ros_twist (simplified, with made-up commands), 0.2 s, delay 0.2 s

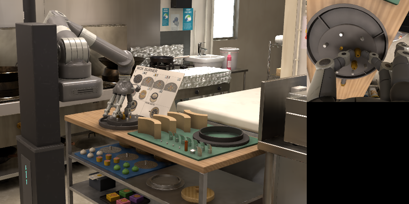R 455 254 71, -6 -2 -100, -96 -28 6, 15, tips 0 -20 175, 30 104 173, 0 18 178, -30 106 172. Camera -743 -1751 632, 56 80 -21, 82 -57 1

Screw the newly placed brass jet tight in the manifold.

twist: {linear: {x: -0.002, y: 0.002, z: 0.001}, angular: {x: 0.00, y: 0.00, z: -0.07}}
gripper: {position: 0.021}
thumb: {thumb_x: 0.000, thumb_y: -0.006, thumb_z: 0.000}
index: {index_x: 0.000, index_y: -0.007, index_z: 0.006}
middle: {middle_x: 0.000, middle_y: 0.006, middle_z: -0.001}
ring: {ring_x: 0.000, ring_y: -0.006, ring_z: 0.005}
